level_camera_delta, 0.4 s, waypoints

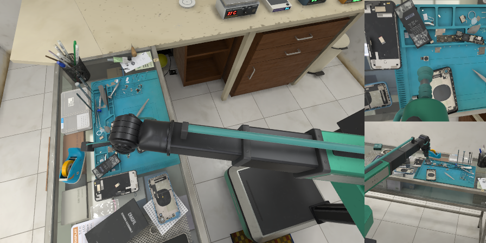R -186 560 159, -33 94 4, -42 -18 89, 40. Camera 650, 1 90 43, 100 -1 0

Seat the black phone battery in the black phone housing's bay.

R443532464501488496500
